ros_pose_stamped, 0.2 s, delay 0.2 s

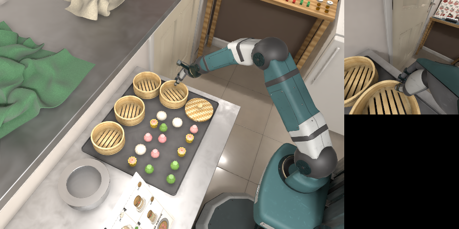R 660 -272 59, 37 38 -85, 30 -91 -28, 0, tips 15 40 124, 22 53 125, 4 56 125. Base. Camera 300 545 1016, 24 -54 -81, -87 -49 7
pose: {position: {x: 0.6602, y: -0.2720, z: 0.0591}, orientation: {x: -0.954, y: -0.118, z: -0.214, w: 0.172}}
gripper: {position: 0.0001}
thumb: {thumb_x: 0.0147, thumb_y: 0.0397, thumb_z: 0.1240}
index: {index_x: 0.0216, index_y: 0.0535, index_z: 0.1251}
middle: {middle_x: 0.0038, middle_y: 0.0561, middle_z: 0.1249}
base: {forward: 0.0000, left: 0.0000, turn_left: 0.000}

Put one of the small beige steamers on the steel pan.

pose: {position: {x: 0.6570, y: -0.2416, z: 0.1238}, orientation: {x: -0.951, y: -0.139, z: -0.211, w: 0.176}}
gripper: {position: 0.0003}
thumb: {thumb_x: 0.0167, thumb_y: 0.0547, thumb_z: 0.1182}
index: {index_x: 0.0198, index_y: 0.0443, index_z: 0.1211}
middle: {middle_x: 0.0048, middle_y: 0.0511, middle_z: 0.1229}
base: {forward: 0.0001, left: 0.0000, turn_left: 0.000}
